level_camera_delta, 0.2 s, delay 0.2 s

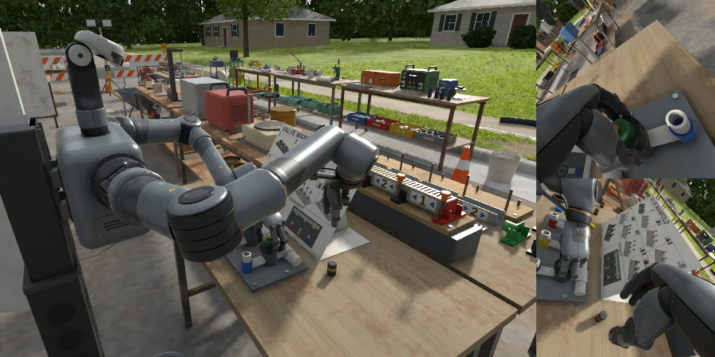R 163 416 744, 0 100 0, 1 0 100, 46, tips 17 16 124, 26 78 125, 6 78 125, -13 40 67. L -3 585 862, 0 100 1, -73 -1 69, 51, tips 16 -14 124, 27 -80 125, 6 -82 125, -13 -41 60. Base. Camera 665, 0 39 92, 100 0 0

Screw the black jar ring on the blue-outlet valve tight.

R500501499500500500501t500500500i500500500m500500500r500500500 L500500500499530500485t502474495i499514498m500514497r500499497 B500500500
